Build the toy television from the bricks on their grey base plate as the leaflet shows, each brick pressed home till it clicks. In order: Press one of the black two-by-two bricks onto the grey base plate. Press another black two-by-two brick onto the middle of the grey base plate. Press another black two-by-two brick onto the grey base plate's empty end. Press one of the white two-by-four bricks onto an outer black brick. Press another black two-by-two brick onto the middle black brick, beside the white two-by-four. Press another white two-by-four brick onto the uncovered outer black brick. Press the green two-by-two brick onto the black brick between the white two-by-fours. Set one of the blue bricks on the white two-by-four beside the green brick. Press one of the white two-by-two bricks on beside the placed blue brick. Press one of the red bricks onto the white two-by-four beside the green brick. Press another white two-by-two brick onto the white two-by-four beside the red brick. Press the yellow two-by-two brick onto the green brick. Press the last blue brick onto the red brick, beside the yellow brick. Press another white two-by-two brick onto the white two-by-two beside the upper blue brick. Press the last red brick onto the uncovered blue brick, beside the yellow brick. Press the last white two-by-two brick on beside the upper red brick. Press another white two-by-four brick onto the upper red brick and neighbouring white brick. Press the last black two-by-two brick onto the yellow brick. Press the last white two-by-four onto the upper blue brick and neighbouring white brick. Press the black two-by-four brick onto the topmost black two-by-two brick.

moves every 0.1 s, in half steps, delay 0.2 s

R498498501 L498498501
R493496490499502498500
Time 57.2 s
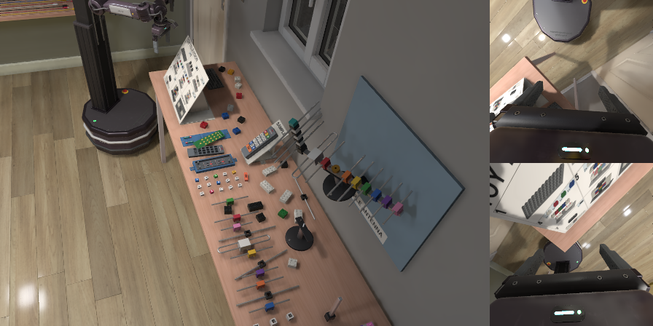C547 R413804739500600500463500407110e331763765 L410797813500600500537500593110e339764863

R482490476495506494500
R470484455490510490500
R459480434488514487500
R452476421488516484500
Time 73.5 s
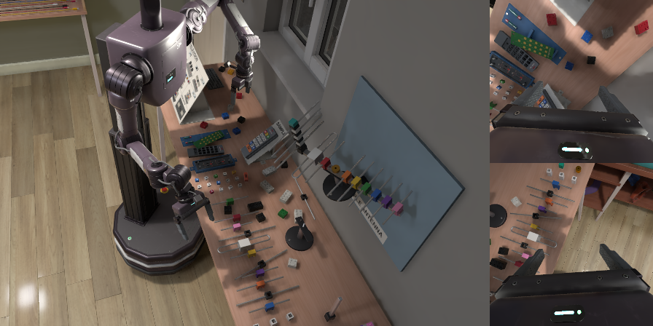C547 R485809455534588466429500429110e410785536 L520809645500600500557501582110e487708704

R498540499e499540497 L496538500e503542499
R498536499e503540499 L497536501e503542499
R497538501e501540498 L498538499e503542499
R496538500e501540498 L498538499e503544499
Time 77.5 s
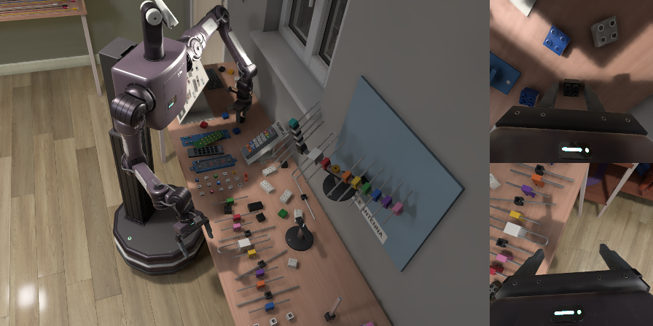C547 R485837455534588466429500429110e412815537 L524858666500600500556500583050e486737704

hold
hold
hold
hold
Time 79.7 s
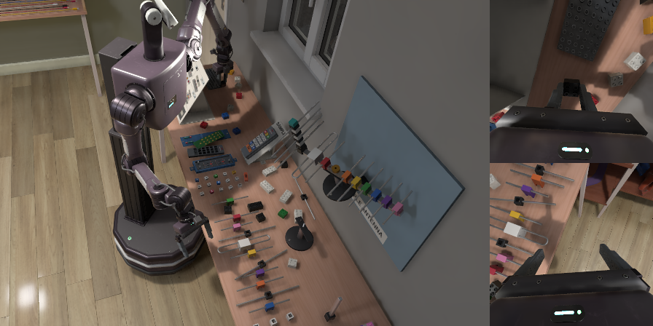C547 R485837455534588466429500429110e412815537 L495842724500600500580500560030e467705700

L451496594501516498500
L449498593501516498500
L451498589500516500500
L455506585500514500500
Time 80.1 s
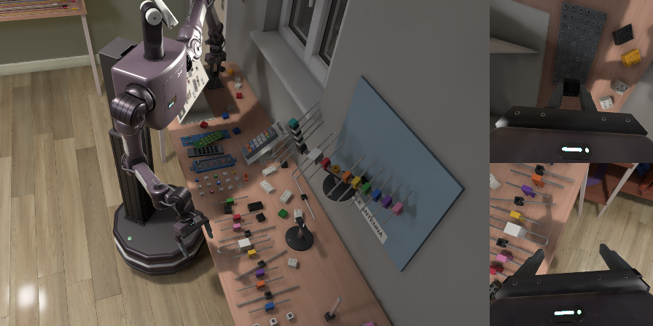C547 R485837455534588466429500429110e412815537 L484842745500600500587500549030e468708702

L460514574503512499500
L475522546503508499500
L489528517
L496518503500500500500
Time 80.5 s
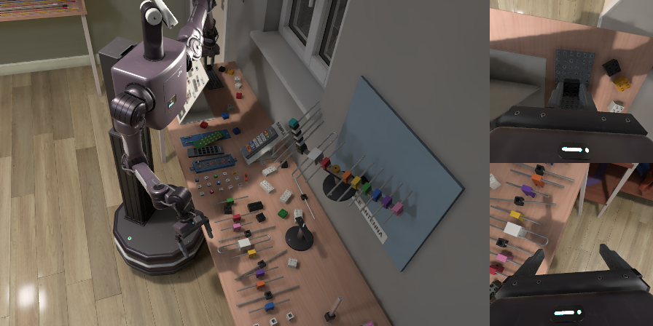C547 R485837455534588466429500429110e412815537 L475845763500600500592500540030e469718706

hold
hold
hold
hold
hold
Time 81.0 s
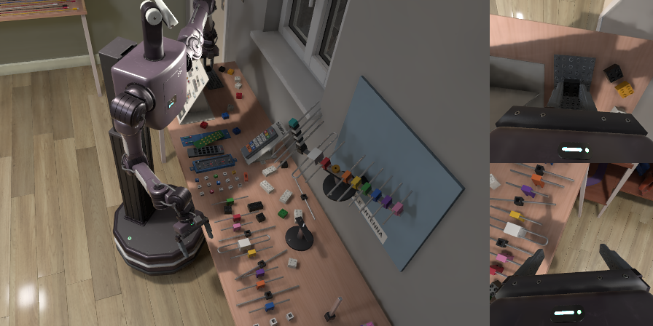C547 R485837454534588466429500429110e412815536 L474848764500600500592500539030e470723707

hold
L497510510
L496522521
L499528515
L500526504
L499518502503500499500e477516506
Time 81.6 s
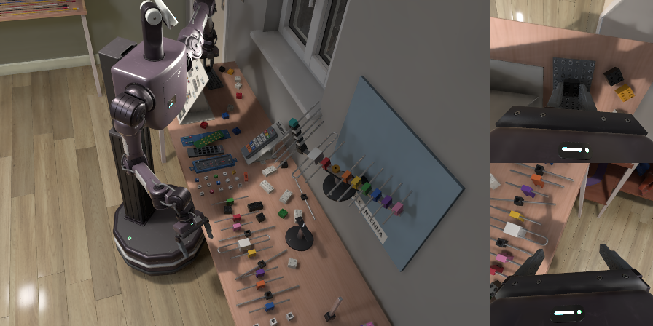C547 R485837454534588466429500429110e412815536 L474850766500600500592500539030e470727707

L498508499e460508509
L494504495500498500500e472508506
Le493504501
L497502496499500502500
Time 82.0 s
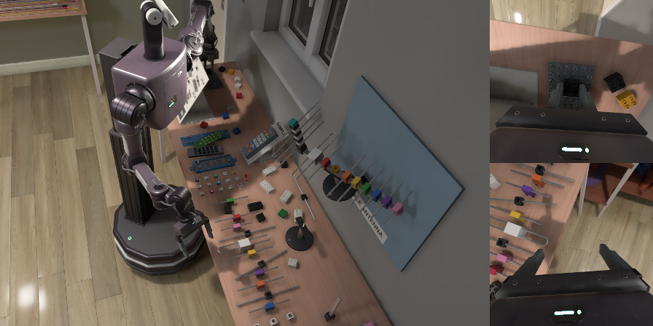C547 R485837455534588466429500429110e412815537 L474855767501600501592499539030e466731709

hold
hold
hold
hold
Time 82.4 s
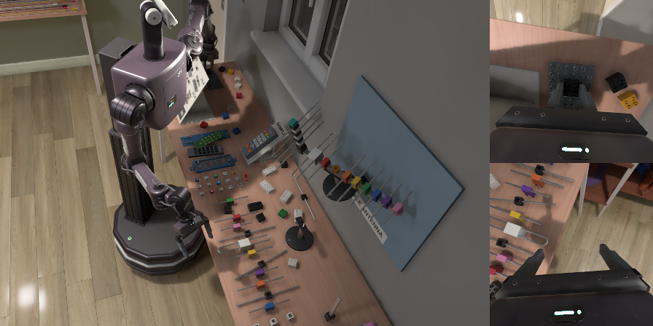C547 R485837455534588466429500429110e412815536 L474855767500600500592500540030e465731709

hold
L498498499
L499496497
L497496496
L494496495
L496498496
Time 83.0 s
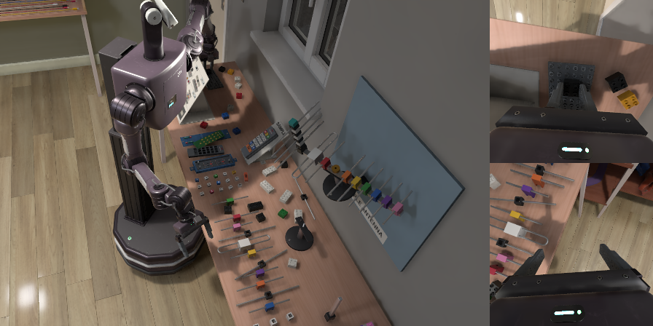C547 R485837455534588466429500429110e412815536 L474855767500600500592500540030e465731709

hold
L498502499
L500502500
L502506505501500498500e473518504
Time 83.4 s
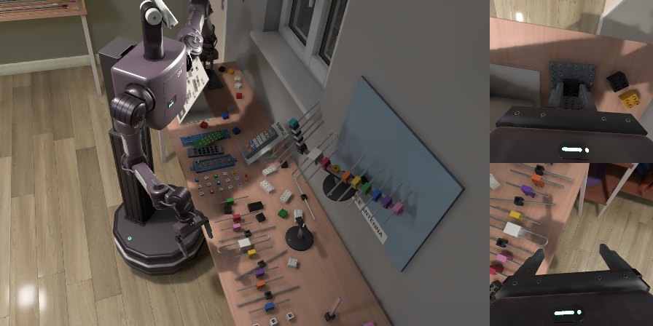C547 R485837455534588466429500429110e412815536 L474855766500600500592500540030e465730709

L499514502e445530506
L497520496e448540505
L496522494e464542500
L497524492e478532500
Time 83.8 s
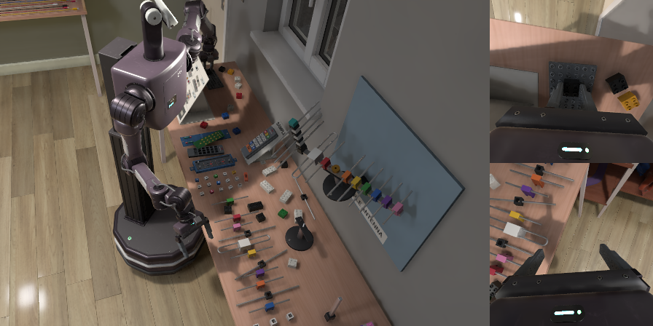C547 R485837454534588466429500429110e412814536 L474856767501600501592499540031e459734709

L497522492e491518500
R500496504 L496512491e496504498
Re502502501 L497502492e498498499
L496498494
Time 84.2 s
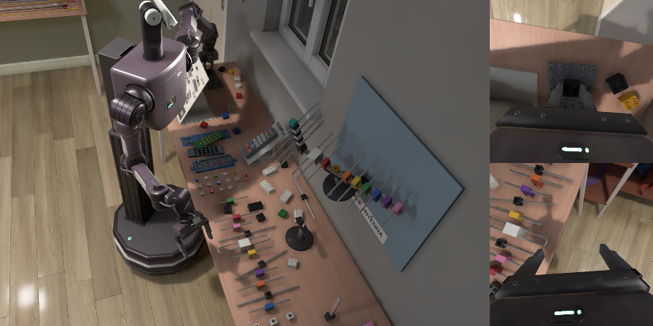C547 R484837454534588466429500429110e412814536 L474856767501600502592499540030e454738710

L497498496497500501500
hold
hold
hold
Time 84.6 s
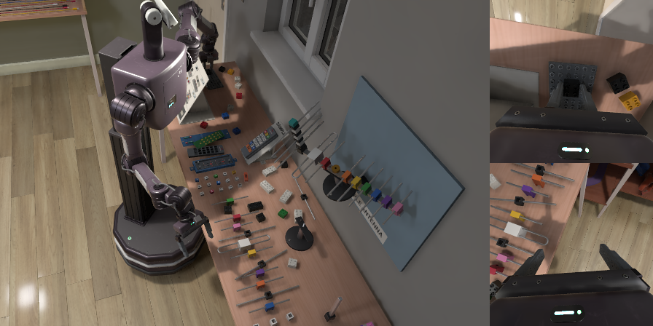C547 R485837455534587466429500429110e412815536 L474856767500600501592499540030e453737710

L497500496
hold
hold
hold
hold
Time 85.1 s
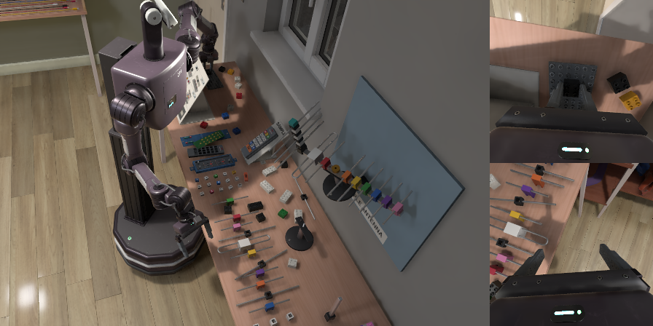C547 R485837455534588466429500429110e412815536 L474856766500600501592499540030e453737710

L498500499498500499520
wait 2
L499500497499500502500
hold
L498498499
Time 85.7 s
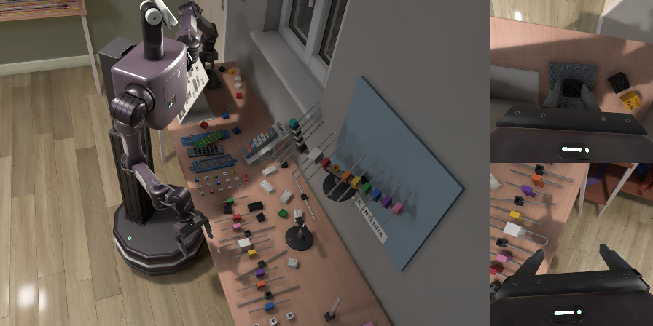C547 R485837455534588466429500429110e412815536 L474857766501600500592499540046e453737710

hold
hold
L498478499
L498458499
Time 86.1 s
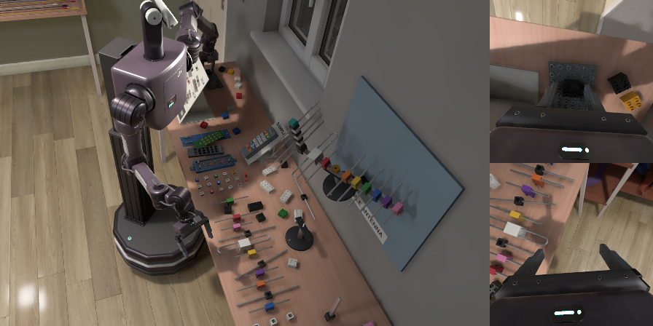C547 R485837455534588466429500429110e412815536 L474857766500600500592500540050e453737710

L504450502501502498500
L511452505501506498500
L515466510505518498500
L517484511508530497500
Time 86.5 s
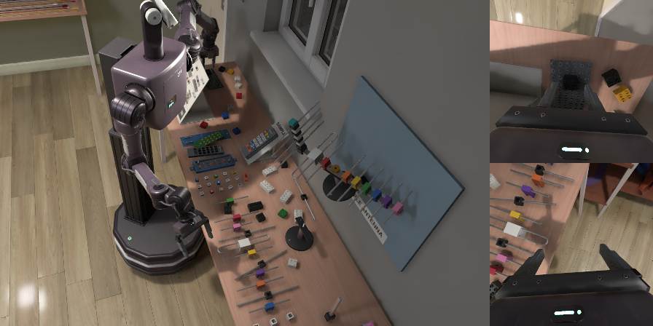C547 R485837455534588466429500429110e412815536 L475848767501600500592499539050e452732709

L521492513509534496500
L524494514509534496500
L523496516511534496500
L525498517513534497500
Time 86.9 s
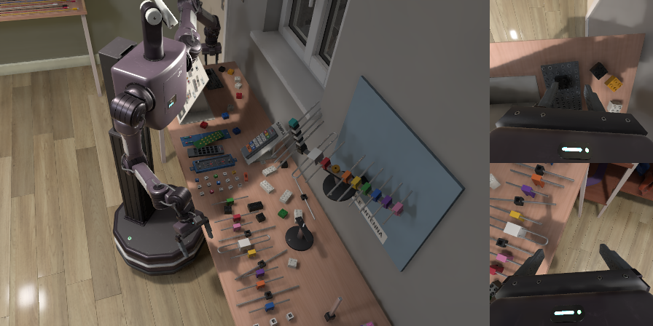C547 R485837455534588466429500429110e412815536 L479845770503600506598496517050e452728709

L525498517513534497500
L526498515512534499500
L525498517512534499500
L525498517513534500500
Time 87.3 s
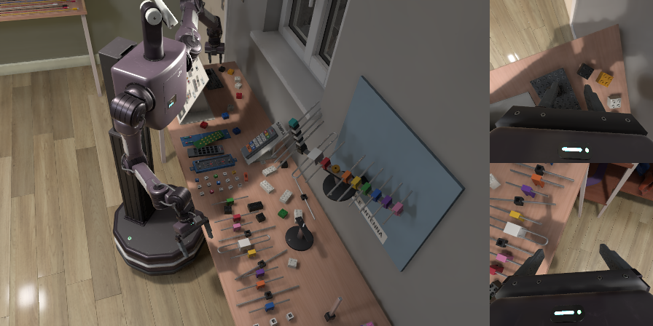C547 R485837455534588466429500429110e412815536 L485844774507599513599494490050e455727709

L523500516513534500500
L522502513513534500500
L518508513513530502500
L515514510510522503500
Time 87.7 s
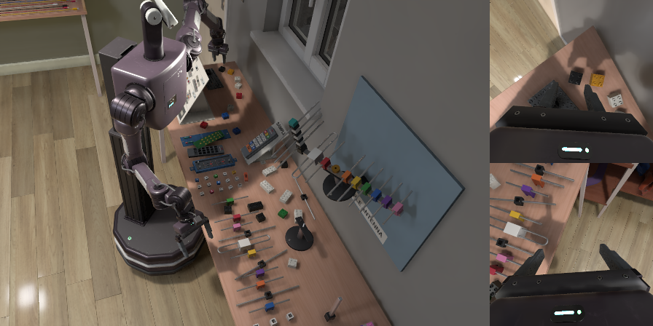C547 R485837455534588466429500429110e412815536 L491845778512597520593497463050e459727709

L512522508506512501500
L505528503
L502518501
hold
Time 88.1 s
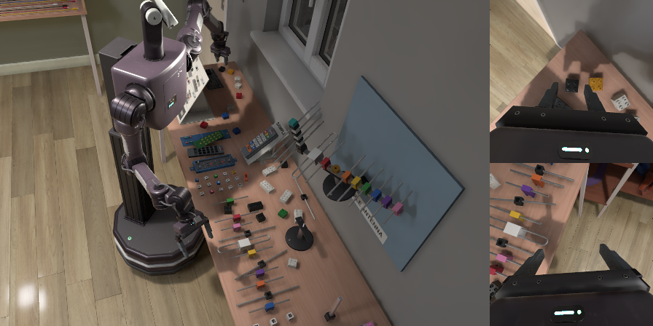C547 R485837455534588466429500429110e412815536 L495849780513596524587501450050e463730709

hold
hold
hold
L497514496
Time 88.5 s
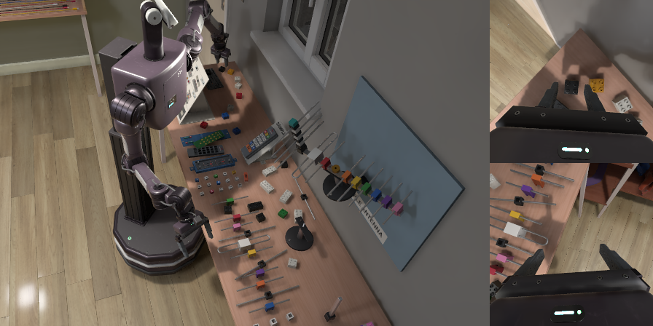C547 R485837455534588466429500429110e412815536 L495851780513596524587500450050e464733709

L498528495e504526502
L502524496e495526502
L501514503501500498500e483526503
Re498500499 L497510505e461540503
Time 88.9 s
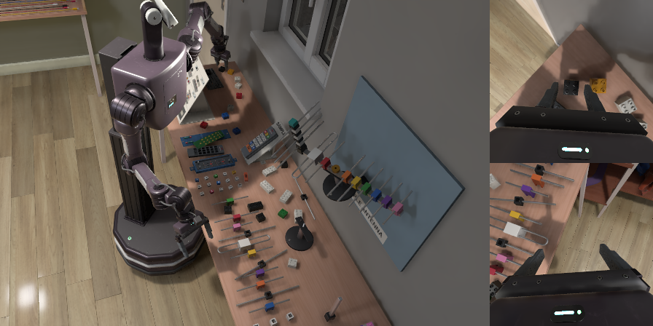C547 R485837455534588466429500429110e412815536 L495855780513596524587500450050e465735709

L495510497e461540503
L494508490e479522501
Le493510501
hold
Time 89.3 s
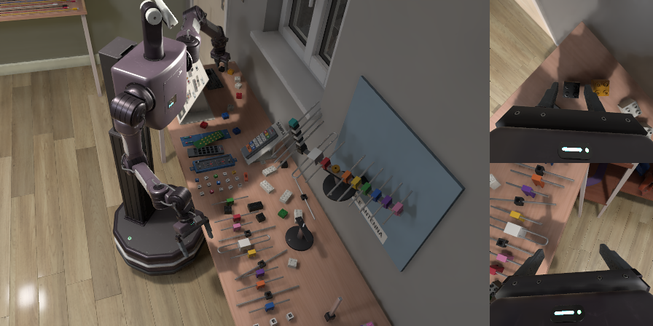C547 R485837455534588466429500429110e412815536 L495858780514596524587500451050e458743710

L500496500500498500470
hold
L498498499
hold
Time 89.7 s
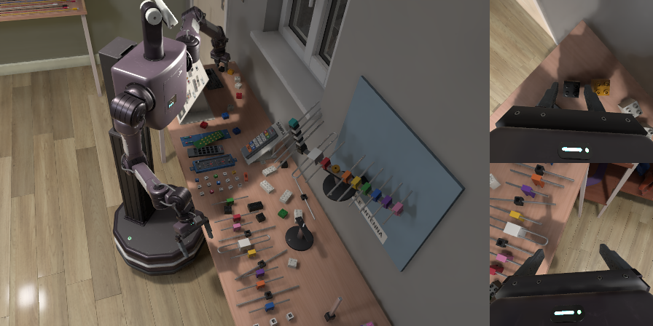C547 R485837455534588466429500429110e412814536 L495858780514596524587500451050e457744710

hold
hold
hold
hold
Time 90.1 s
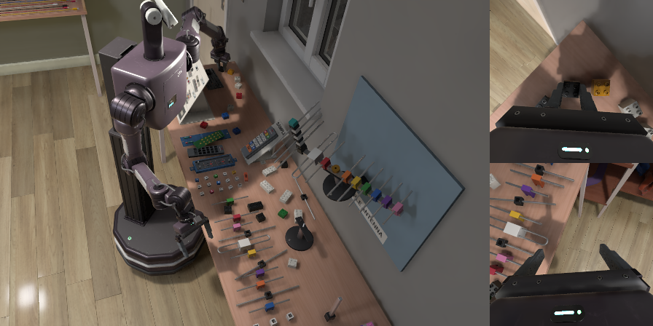C547 R485837455534588466429500429110e412814536 L495858780514596524587500451030e457744710

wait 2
L496478498
L497458496
L491446491
L489442486
L487454482498488499500
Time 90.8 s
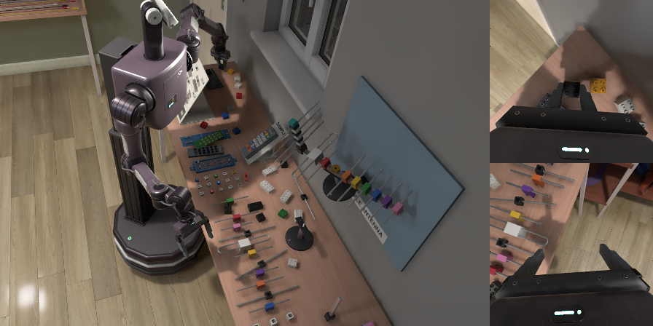C547 R485837455534588466429500429110e412814536 L495852780514596525587500451030e455740710

L486474479498474499500
L484486478500468500500
L481490475500466500500
L479494471500464500500
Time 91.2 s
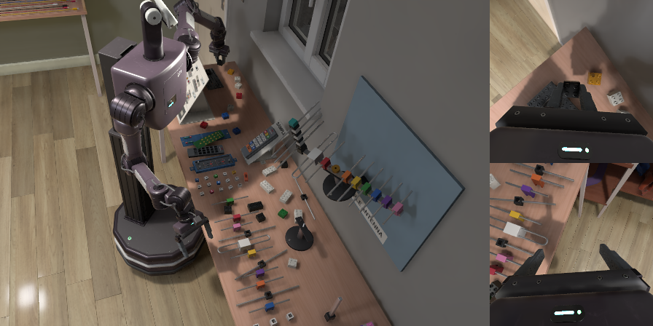C547 R485837455534588466429500429110e412814536 L492844776511596526593500463030e449732709

L478496469500464500500
L477496466500464500500e473506495
L477498466500464500500e478504495
L474498467500464500500e484502496
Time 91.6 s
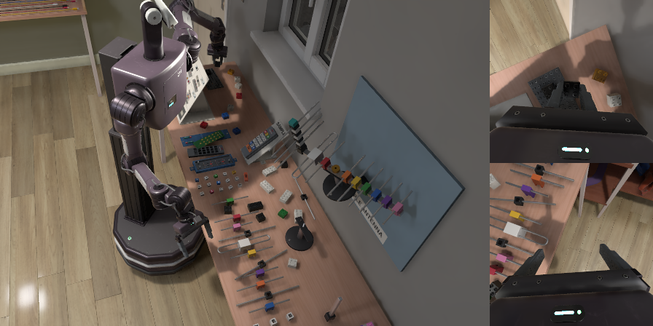C547 R485837455534588466429500429110e412814536 L488843769503596528599500490030e443731708

L474498467500464500500e484502496
L477498466500466500500e486506497
L476500468500466500500e486508497
L480506472498468499500e489514499
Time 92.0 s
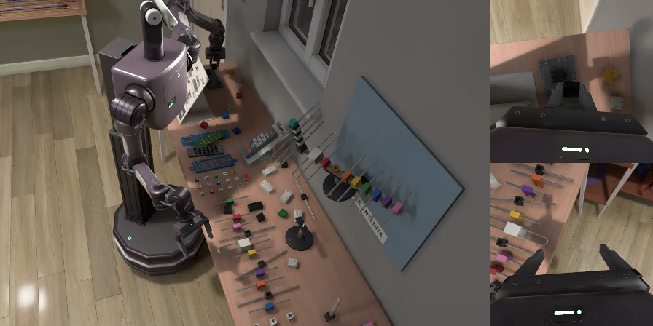C547 R485837455534588466429500429110e413815536 L482843762495596528598499518030e438731707

L485514477498474499500
L488524485500486500500
L494528490
L497518496
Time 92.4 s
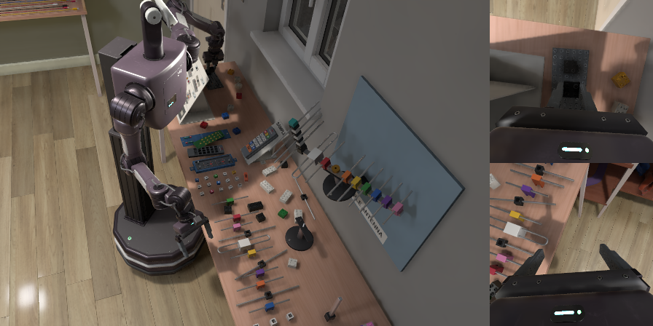C547 R484837455534588466429500429110e411814536 L479845756490596526592500539030e435734706

L498504499500500500500
hold
hold
hold
hold
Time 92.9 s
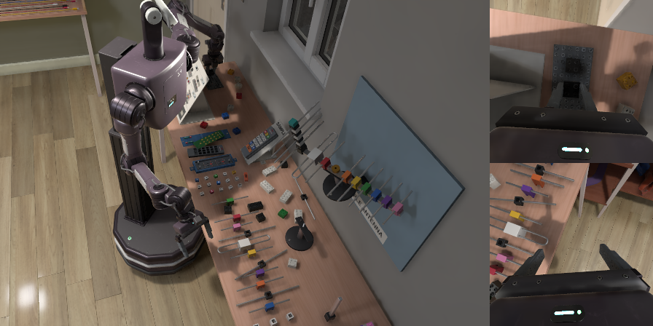C547 R485837455534588466429500429110e412814536 L478849756489596525592500539030e436735707

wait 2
L499512497
L499526497
L499528497
L498522499
L498514499
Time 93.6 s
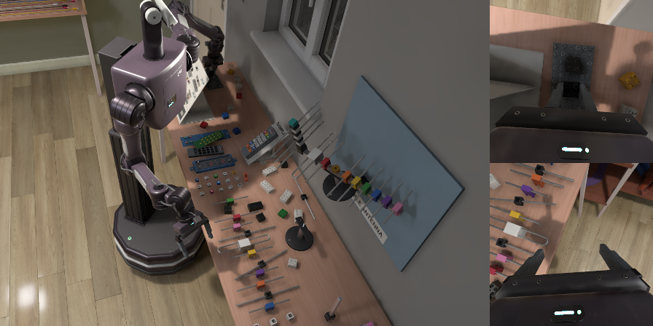C547 R485837455534588466429500429110e412814536 L478852755489596525592500539030e438737707

L498508499
hold
hold
hold
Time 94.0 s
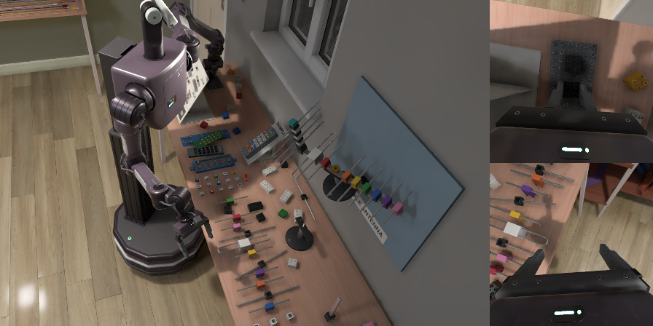C547 R485837455534588466429500429110e412814536 L478855755489596526592500539030e439739708

hold
L498502499500500500500
hold
hold
L498498499
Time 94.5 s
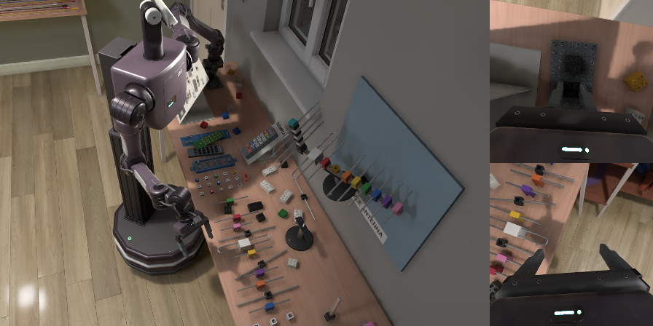C547 R485837455534588466429500429110e411814536 L478855755489596526592500539030e440739708

L498496499
hold
L496496500
L496498500
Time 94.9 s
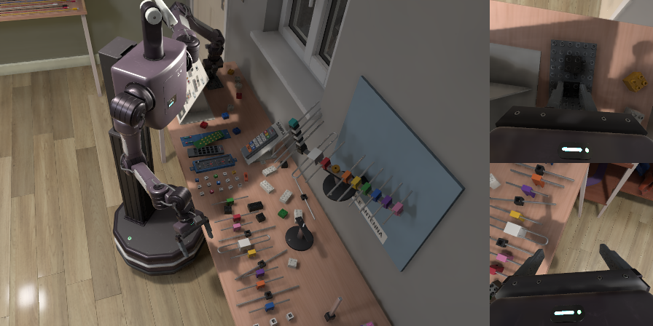C547 R485837455534588466429500429110e411814536 L479855755489596526592500539030e439739708

L498500499
L498502499
L498502499
L498508499
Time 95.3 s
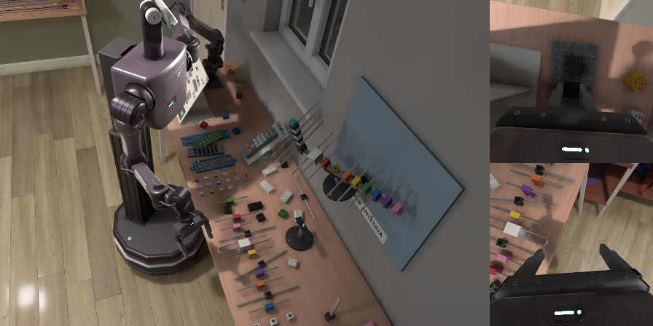C547 R485837455534588466429500429110e412814536 L478856755489596526592500539030e439738708

L497516501
L497520501
L496522503
L496524503
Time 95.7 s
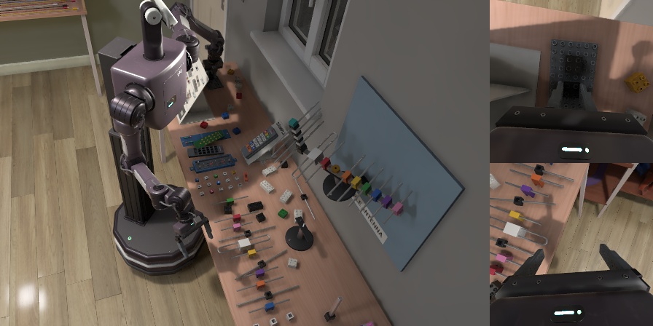C547 R484837454534588466429500429110e411814536 L478857755489596526592500539030e440739708

L496522503
L497514501
L498504499
L498500499
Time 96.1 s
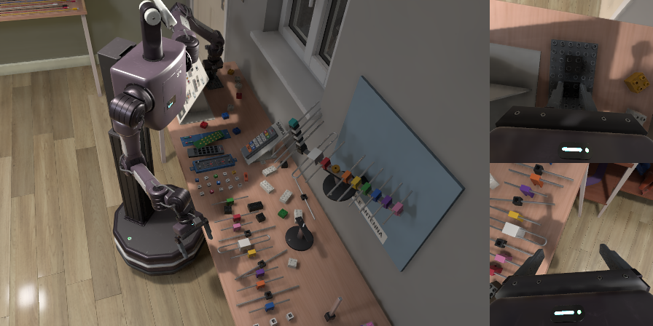C547 R484837454534588466429500429110e411814536 L478857755489596527592500539030e441739708

hold
hold
hold
L497500496500500500520
hold
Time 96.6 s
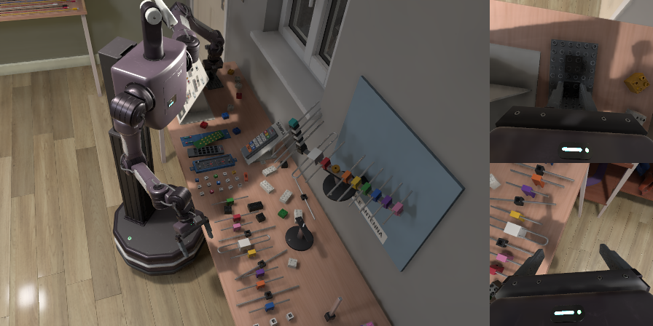C547 R485837455534588466429500429110e411814536 L478857756489596526592500539030e440739708

L498500499
hold
hold
hold
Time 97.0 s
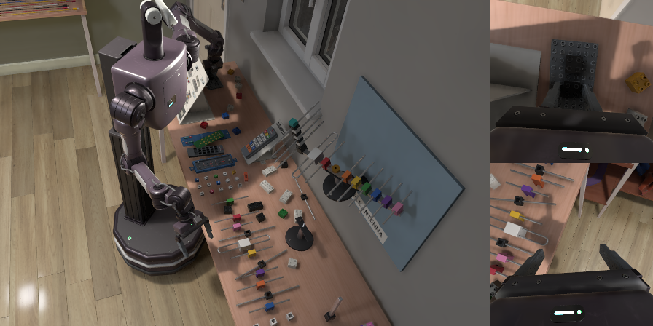C547 R485837455534588466429500429110e412814536 L478857755489596526592500539050e440739708

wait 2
L498478499e488496496
L500458496
L505444473496502500500
L515440447494504499500
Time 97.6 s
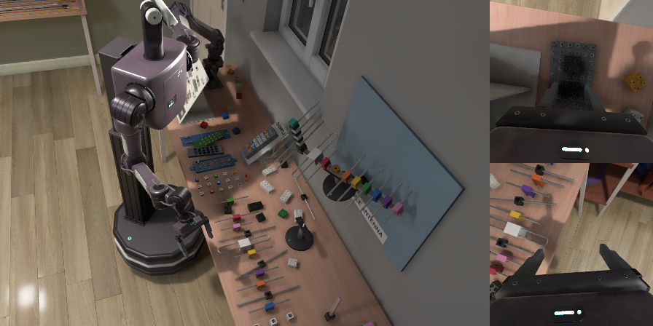C547 R485837455534588466429500429110e412814536 L478854756489596526592500539050e439738707

L525460423494508499500
L532482404491510500500e487498495
L538492398489510499500e498504499
L538492398490510497500e502502501
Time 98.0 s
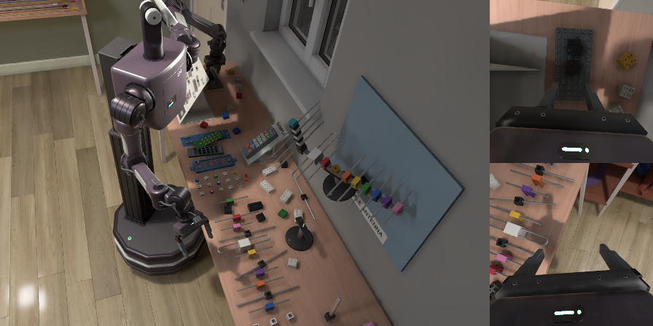C547 R484837454534588466429500429110e412814536 L483844742491597522594501535050e434732706

L533492398489510499500e504502502
L535490399488510496500e513504505
L534492396488510496500e515508505
L534492396490510497500e525512508
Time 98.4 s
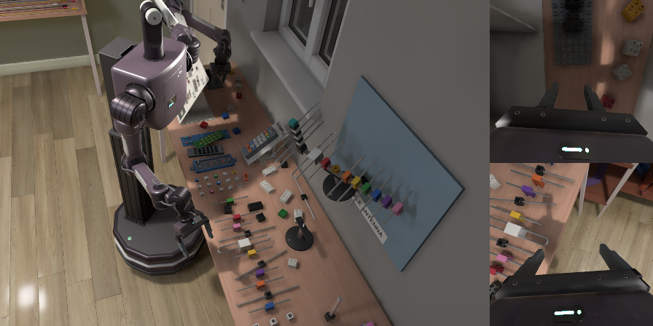C547 R485837455534588466429500429110e412815536 L491842720494599515596502527050e434733706

L536490397490512497500e533516510
L536490397488512496500e538518510
L533492398488510496500e542516510
L529492398490510497500e549514509
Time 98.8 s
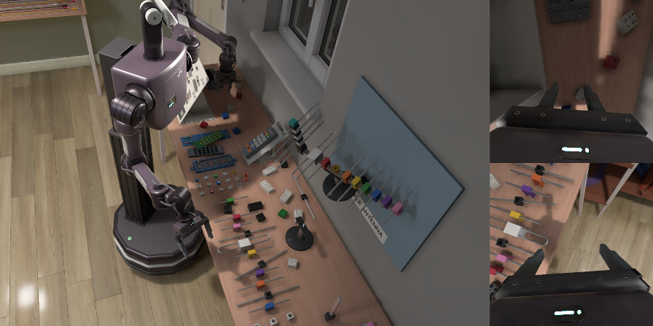C547 R485837455534588466429500429110e412815536 L500840697497600508598502519050e439735707

L525492396491508496500e554514509
L520494394493506496500e564512506
L514496393496504498500e583512504
L508498394e598512496
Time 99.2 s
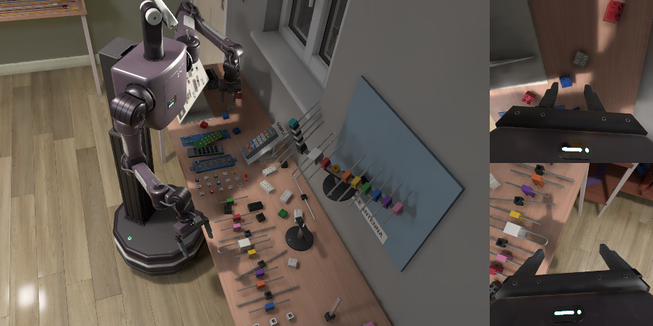C547 R485837455534588466429500429110e412815536 L507839673500600501599500512050e449738709

L504498394e609512488
L502500394
L500500393
L498500394
